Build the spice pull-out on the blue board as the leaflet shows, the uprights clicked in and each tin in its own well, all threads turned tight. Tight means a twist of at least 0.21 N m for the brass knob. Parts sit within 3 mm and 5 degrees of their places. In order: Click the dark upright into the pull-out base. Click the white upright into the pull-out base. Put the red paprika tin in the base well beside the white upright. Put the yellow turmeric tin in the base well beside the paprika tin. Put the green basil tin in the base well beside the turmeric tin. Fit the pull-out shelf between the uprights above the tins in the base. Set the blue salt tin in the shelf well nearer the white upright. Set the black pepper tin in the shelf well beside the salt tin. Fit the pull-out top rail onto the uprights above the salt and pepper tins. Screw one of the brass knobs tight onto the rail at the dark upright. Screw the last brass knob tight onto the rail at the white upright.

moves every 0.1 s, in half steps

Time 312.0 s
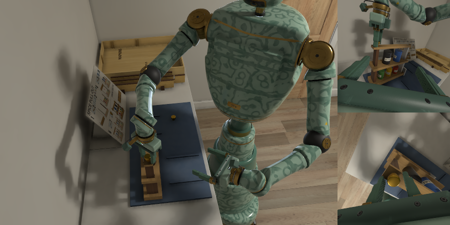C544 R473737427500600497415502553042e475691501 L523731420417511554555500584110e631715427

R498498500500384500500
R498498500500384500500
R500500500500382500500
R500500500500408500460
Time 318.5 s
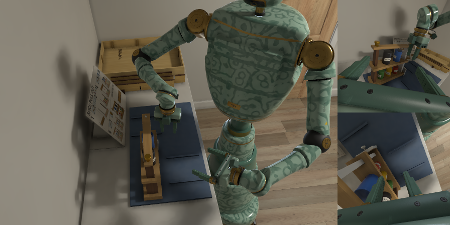C544 R494750477502600498599498487045e462695544 L523731421417511554555500584110e630715427

R506546594500436500500
R506546596500436500500
R506544596500438500500
R506544596502438500500
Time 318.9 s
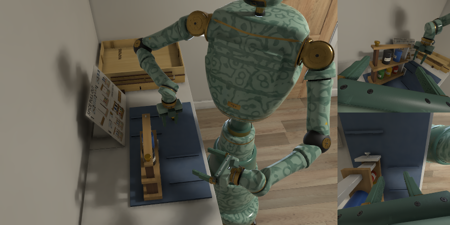C544 R495760497502600497594499534045e463692563 L523731421417511554555500584110e630715427

R506546596502436500500
R504546594500436500500
R506544596500436500500
R506544596500438500500
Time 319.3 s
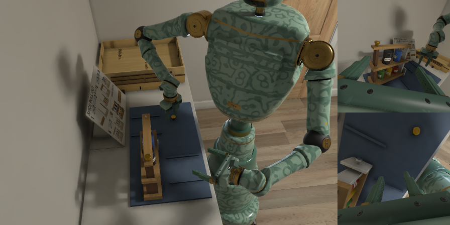C544 R496771518502600498567500574045e464683576 L523731421417511554555500584110e630715427

R506544594500438500500
R506544594500438500500
R504546594500438500500
R504550592500440500500
